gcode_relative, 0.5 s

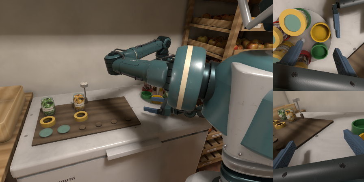R 340 363 47, 11 99 -10, 99 -11 0, 108. L 459 346 141, 1 -1 -100, -86 52 -2, 69. Base. Camera -413 219 506, 85 25 -45, 31 -95 5

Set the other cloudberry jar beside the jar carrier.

T2 G91 G1 X-63.8 Y91.5 Z6.9 A0.1 B0.0 C20.5 S69.3
